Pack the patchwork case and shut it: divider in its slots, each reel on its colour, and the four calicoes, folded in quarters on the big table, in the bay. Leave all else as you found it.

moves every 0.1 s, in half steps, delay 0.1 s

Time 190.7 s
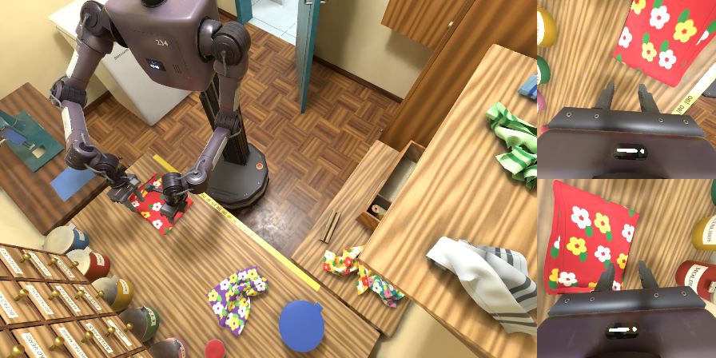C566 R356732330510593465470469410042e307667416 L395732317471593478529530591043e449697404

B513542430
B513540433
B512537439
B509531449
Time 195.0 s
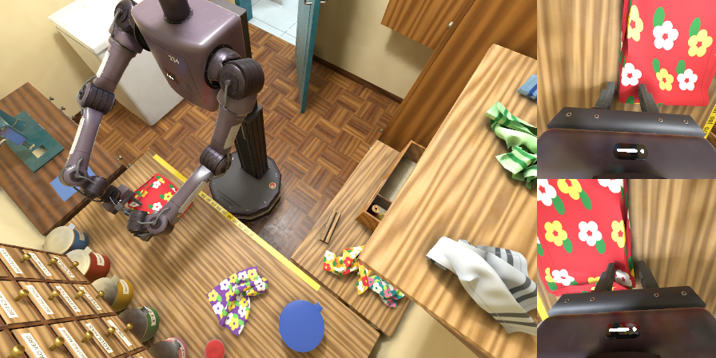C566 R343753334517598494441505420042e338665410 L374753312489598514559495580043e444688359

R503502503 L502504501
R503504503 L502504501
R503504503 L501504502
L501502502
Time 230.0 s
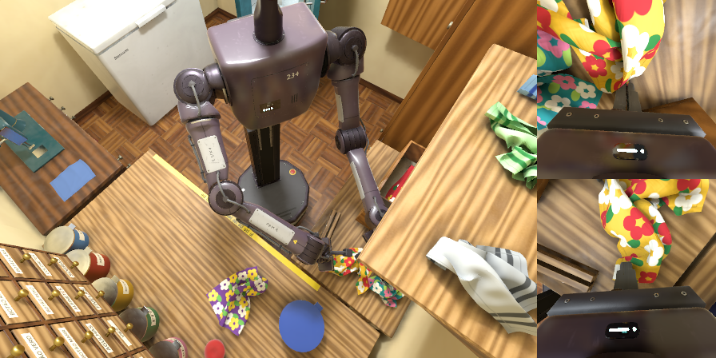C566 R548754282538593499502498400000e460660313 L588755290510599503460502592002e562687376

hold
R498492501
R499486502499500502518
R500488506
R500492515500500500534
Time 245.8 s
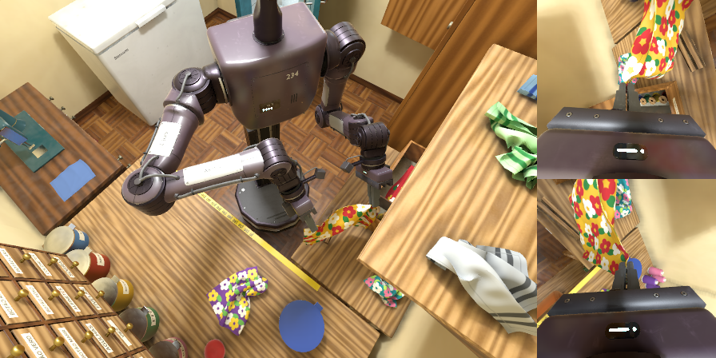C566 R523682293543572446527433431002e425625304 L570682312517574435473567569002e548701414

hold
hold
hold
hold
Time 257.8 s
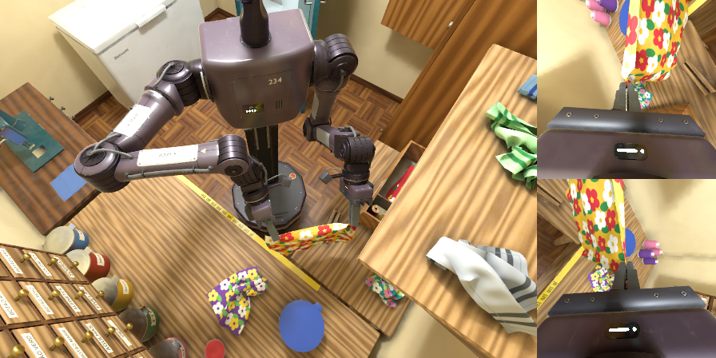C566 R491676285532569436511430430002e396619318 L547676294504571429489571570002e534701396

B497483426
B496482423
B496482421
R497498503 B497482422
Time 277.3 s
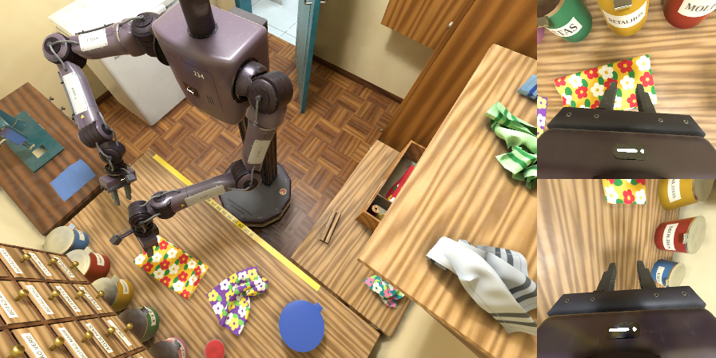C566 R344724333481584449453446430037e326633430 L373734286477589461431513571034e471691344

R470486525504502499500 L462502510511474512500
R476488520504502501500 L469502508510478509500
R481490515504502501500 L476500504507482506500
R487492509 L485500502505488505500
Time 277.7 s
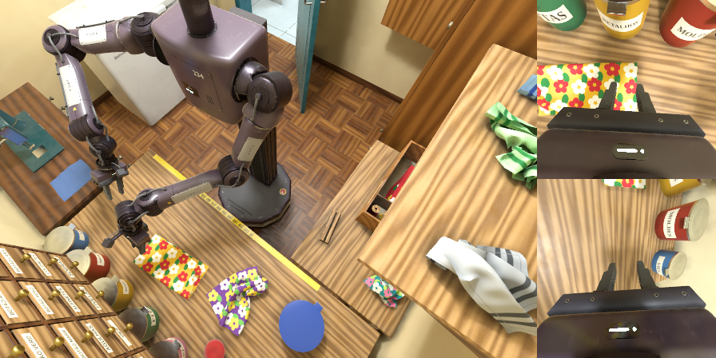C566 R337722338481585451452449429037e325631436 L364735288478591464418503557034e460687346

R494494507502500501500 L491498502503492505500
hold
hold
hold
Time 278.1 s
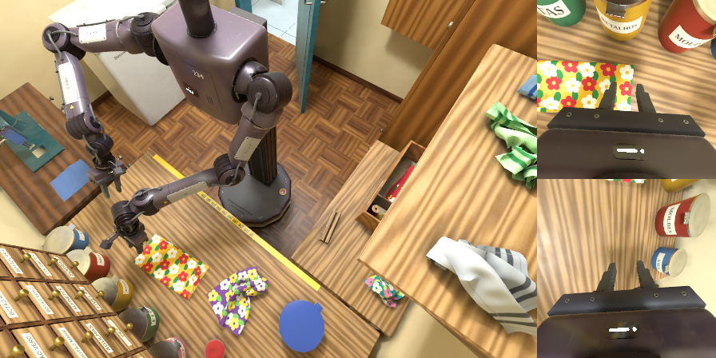C566 R335721339481586452452450428037e325630438 L362735288478591464415500553034e457685346

hold
hold
R502498499 L504498499
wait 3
Le499494487
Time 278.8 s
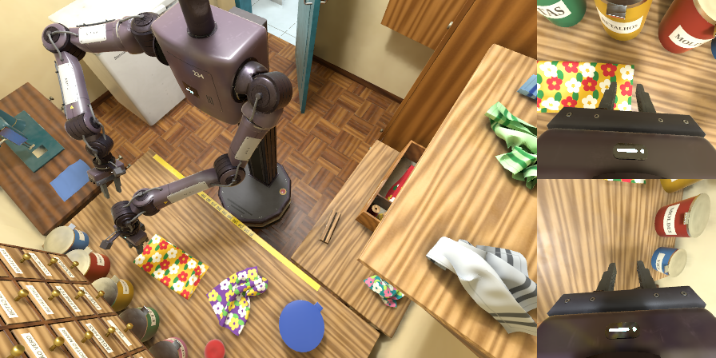C566 R335721339481586453452450428037e325630438 L362735288478591464415500553034e457685346

Le504492478
Le503490476
Le503488476
Le501486475
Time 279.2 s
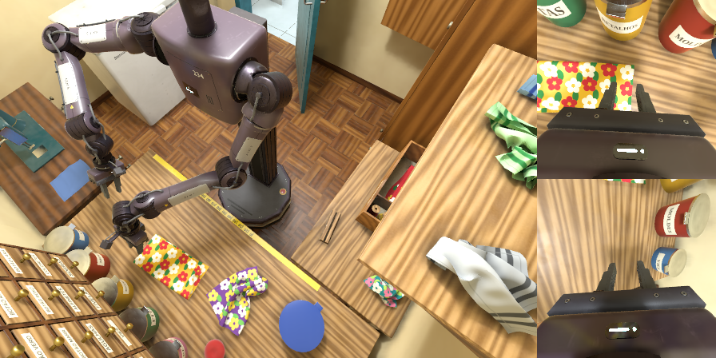C566 R335721339481586452452450428037e325630438 L362735288478591464415500553034e459685343

Le499484475
L502500501e494484477
L503508503503500497500e489486488
L504516509505498495500
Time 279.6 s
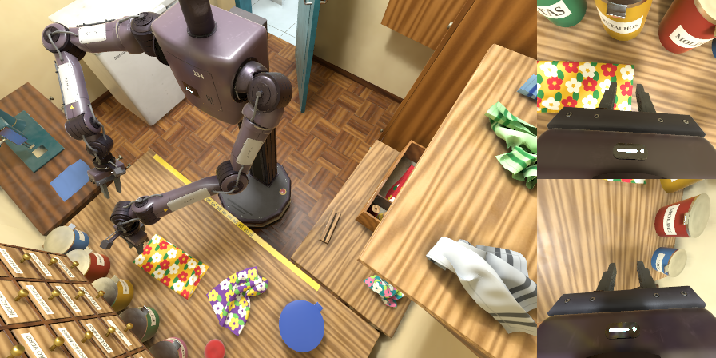C566 R335721339481586452452450428037e325630438 L362735288478591464415500553034e460682338

L503528513506498493500
L503536513509498490500
L503540513510496488500
L503542513509496490500
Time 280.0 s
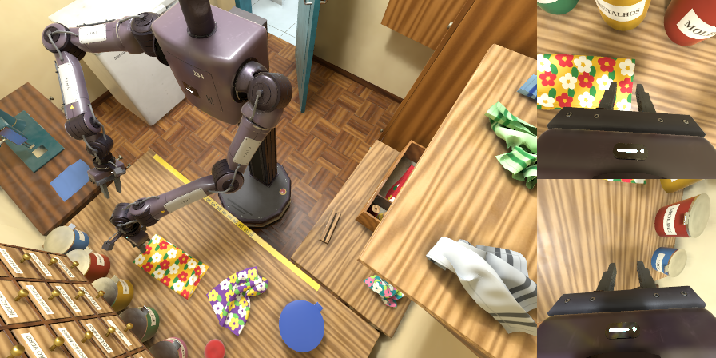C566 R335721339481586452452450428037e325630438 L362742290484594468414503552034e456680339

L504538509506498493500
L505532505
L505522504
L505516504
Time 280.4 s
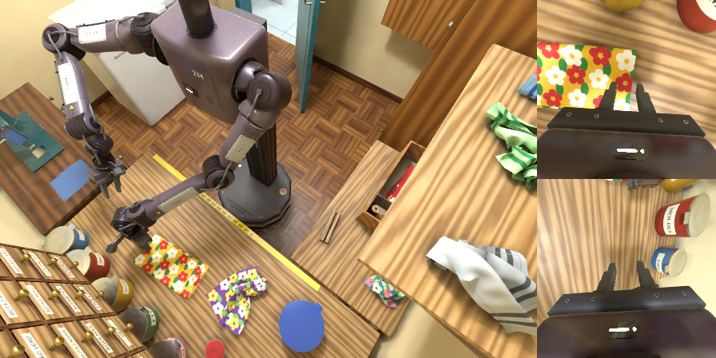C566 R335721339481586452452450428037e325630438 L362751292490596473414505550034e450676340

L504512501
L504508501
hold
hold
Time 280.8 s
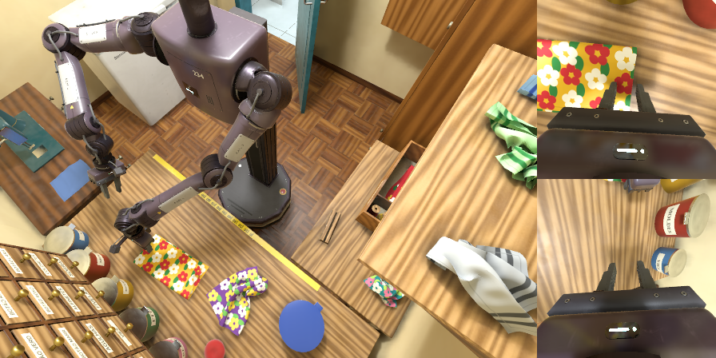C566 R336721339481586452452450428037e325630438 L362754292490596473414505550034e449676340

hold
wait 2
L506496502
hold
hold
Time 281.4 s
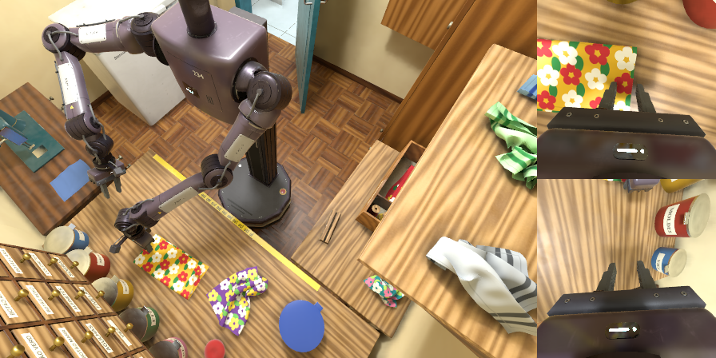C566 R335721339481586452452450428037e325630438 L362754292489596473414505550034e449676340

hold
L504500501
L504502501
L504502501
L504500501
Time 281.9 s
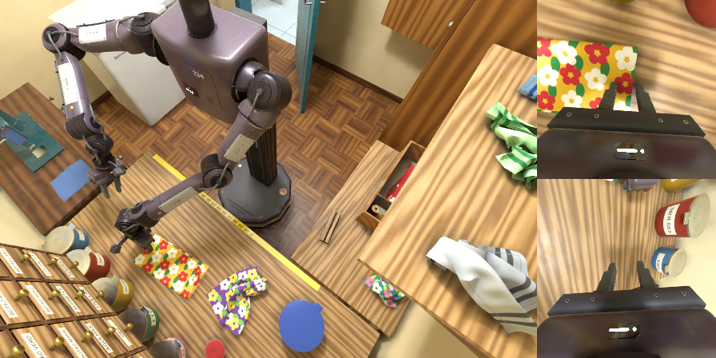C566 R335721339481586452452450428037e325630438 L362754292490596473414505550034e449676340

L503500503
hold
L506502502500500500503
L506502502500500500492
L508502500
L511502499500500500483
L513502497
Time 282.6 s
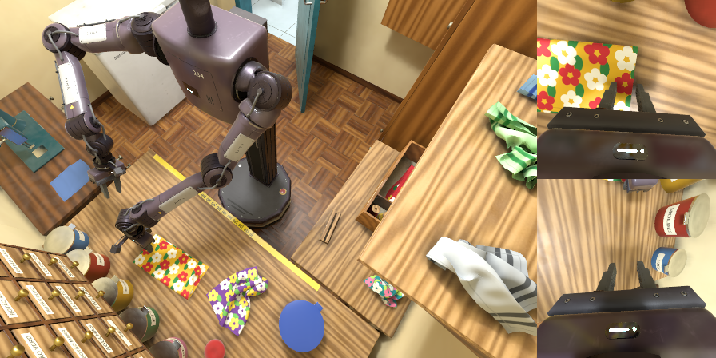C566 R335721339481586452452450428037e325630437 L362755292489595472414505550035e449676340

R504498499 L518502495500500500475
L518502495
L516502496501500498466
R502498501 L513502497
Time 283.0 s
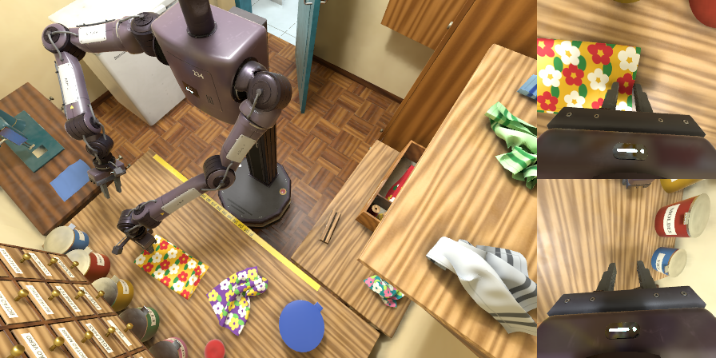C566 R336721339481586452452450428037e325630437 L364755291489595472414505550021e451677340

L516504496
L513506497
hold
hold
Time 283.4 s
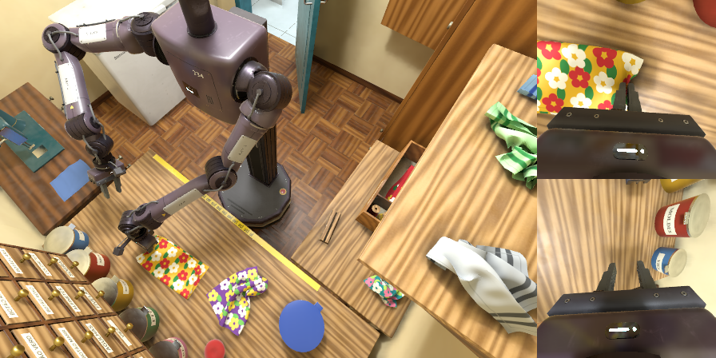C566 R335721339481586452452450428037e325630437 L365755290489596472414505550003e452678339

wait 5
L504498501500500500500
L508496500
L511492497499500502500
L513480497
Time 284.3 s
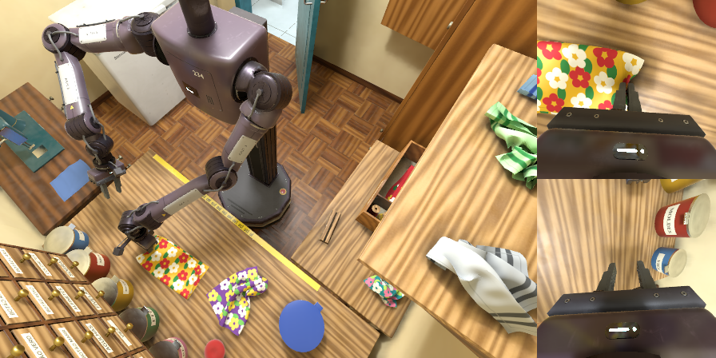C566 R335721339481586453452450428037e325630437 L366754290490596472414505550003e452678339

L511470499497500503500
L511464497497498503500
L514464496498500506500
L517464492500502506500
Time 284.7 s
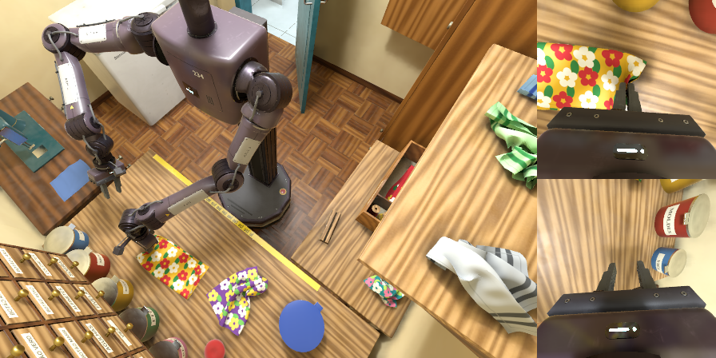C566 R336721339481586452452450428037e325630437 L368749289488595471413504550003e457681339

L521466491502502507500
L522464488504504509500
L527464487503504511500
L527466487503504511500
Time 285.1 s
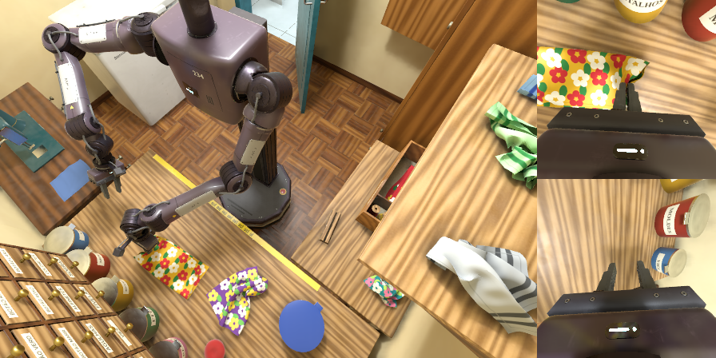C566 R335721339481586452452450428037e325630437 L371741287481594472414498552003e464685340

L527472487502504509500
L529476485502504509500
L529480485504504509500
L532482484506504510500
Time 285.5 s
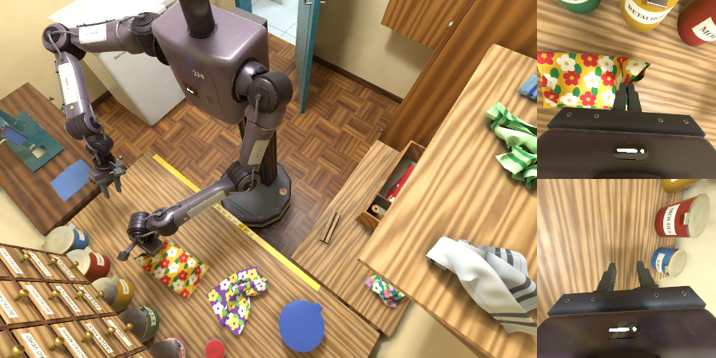C566 R336721339481586452452450428037e325630437 L377735284473593475416491554003e469689342

L534486483506504510500
L534490483504504509500
L534492483504504509500
L532494484504504509500
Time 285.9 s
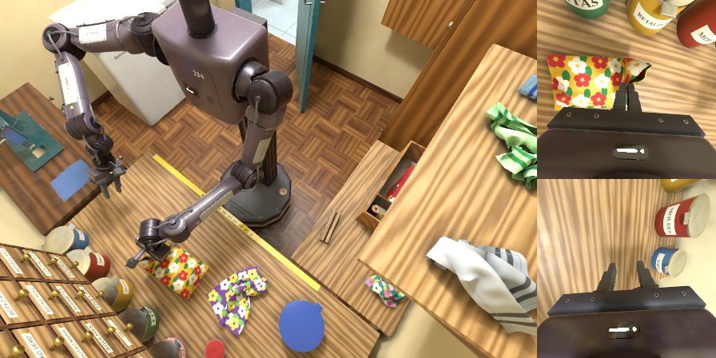C566 R335721339481586452452450428037e325630437 L383732280467592478419484556003e472692346

L527494487504504507500
L519494491503502505500
L514496494501500504500
hold
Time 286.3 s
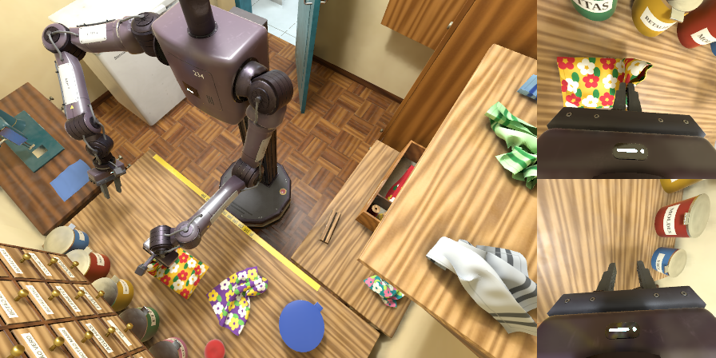C566 R336721339481586452452450428037e325630437 L389731277461590482421477557003e471693348

L504498499
hold
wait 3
L502498501
L500498500
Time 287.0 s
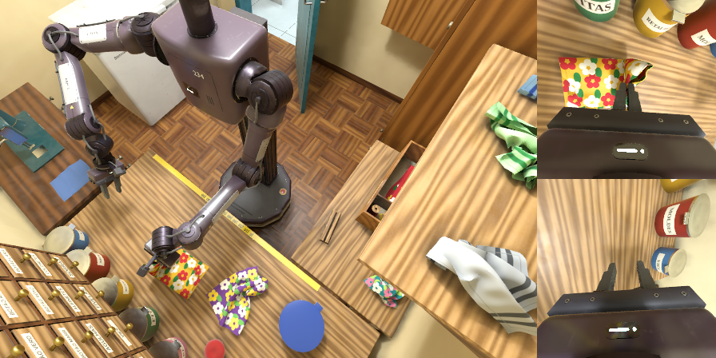C566 R335721339481586452452450428037e325630438 L390731276460590482421476557003e472693349

hold
hold
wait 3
L509500498501502502500
L514502496
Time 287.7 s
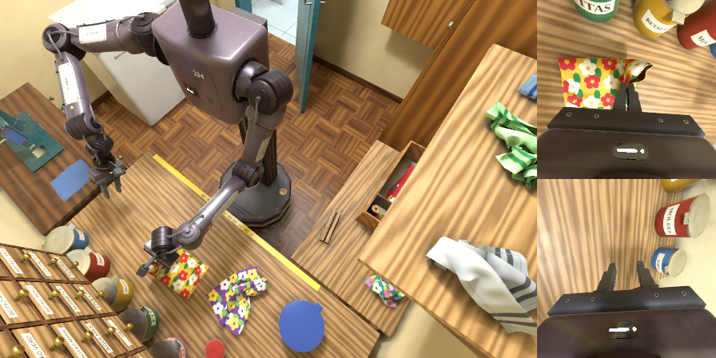C566 R336721339481586452452450428037e325630437 L389731276460590482421476557003e472693348

L519502493503502505500
L526502491503502505500
L530504488503504505500e502498492
L533506486502504507500e503496488
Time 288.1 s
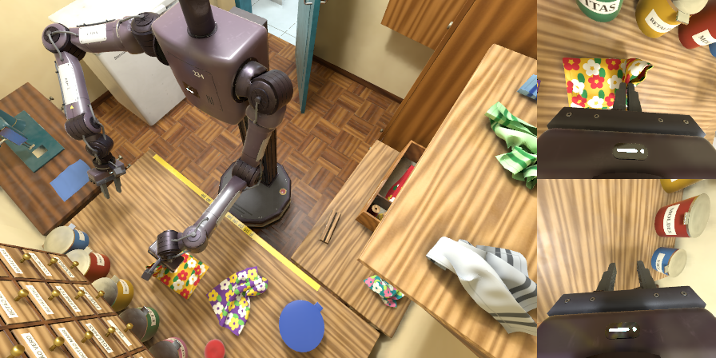C566 R335721339481586452452450428037e325630437 L393732274457589484423473558003e472693349

L533506485504502507500
L533508485505504505500
L531510486505504505500
L531512486504502507500
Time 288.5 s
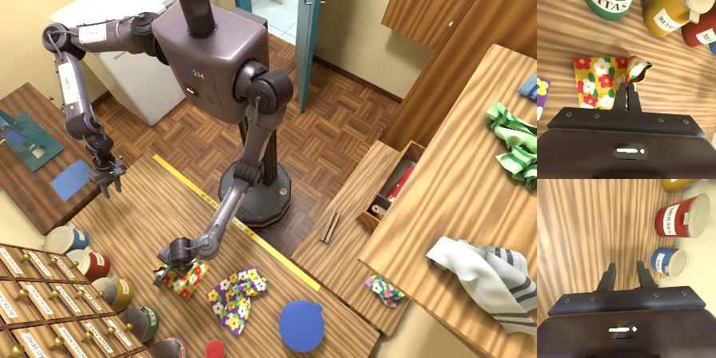C566 R336721339481586452452450428037e325630437 L400734271453587488426468559003e472693348

L530514488503502505500
L530516488503504505500
L531522486503502505500
L532526484503502505500
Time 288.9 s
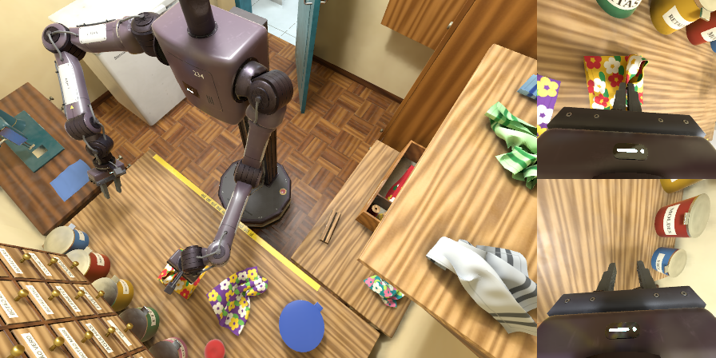C566 R336721339481586452452450428037e325630437 L406737268449585491429463560003e473692346

L527524487502502507500
L522520490502502507500
L517518492503502505500
L512516495
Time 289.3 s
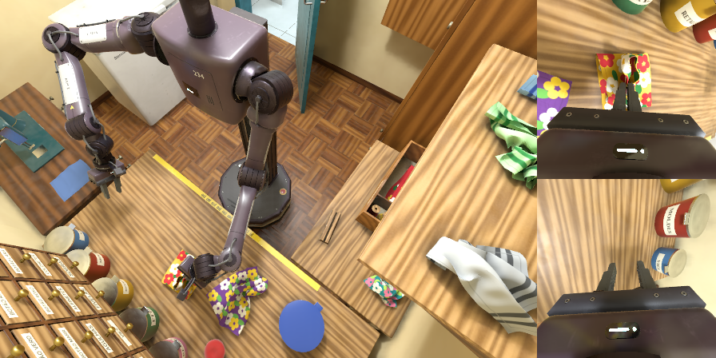C566 R336721338481586453452450428037e325630437 L412743264445583494431459560003e476692343

L509512498
L506508502
L504504501
hold
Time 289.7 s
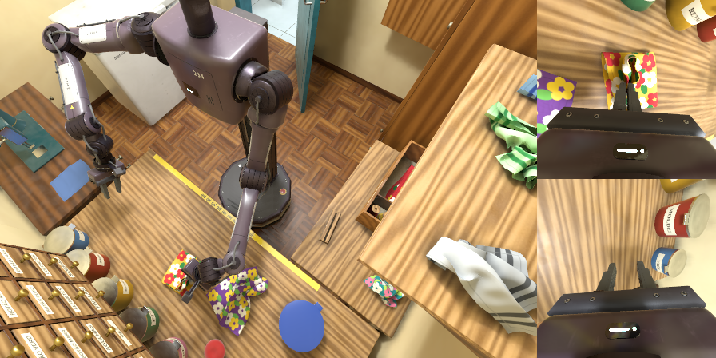C566 R336721339481586453452450428037e325630437 L413746263444583494432458560003e478692342

hold
hold
hold
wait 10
L504500501501502502500
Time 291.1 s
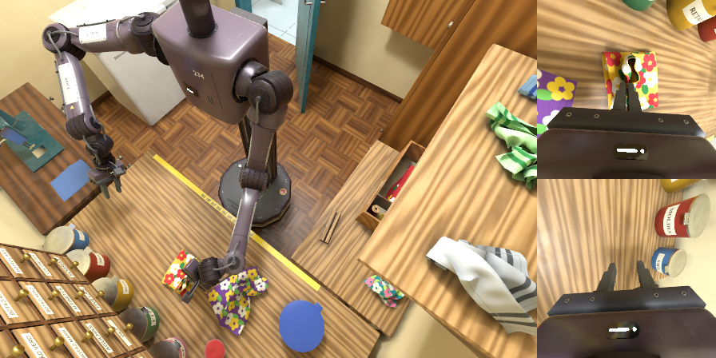C566 R336721339481586453452450428037e325630437 L413746263444583494432458560003e478692342

L504504501503502505500
L506508500505502505500
L506512500504504507500
L507514498504504507500
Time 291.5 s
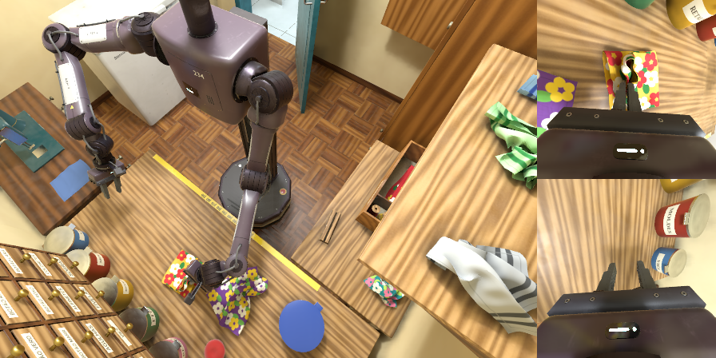C566 R336721339481586452452450428037e325630437 L414747263442581497434455560003e478691340

L507514498506504508500
L506510500504504507500
L506508502502502507500
L503506503
